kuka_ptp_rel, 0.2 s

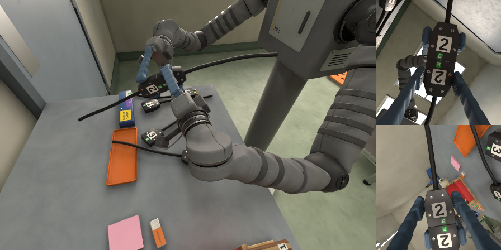R joints 44 22 -43 103 -125 51 82, 603 85 207, 40 88 -24, -45 -4 -89, 53. L joints 28 30 -10 95 -87 89 29, 538 122 237, 6 -100 3, 45 6 89, 54. Camera 612 532 507, -19 -65 -74, -96 27 1

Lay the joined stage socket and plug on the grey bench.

R: PTP_REL {A1 0.03, A2 0.05, A3 0.06, A4 -0.23, A5 0.33, A6 -0.04, A7 -0.33}
R: GRIP(44.0)
L: PTP_REL {A1 -0.10, A2 0.03, A3 0.06, A4 0.06, A5 0.26, A6 0.17, A7 0.00}
L: GRIP(44.3)
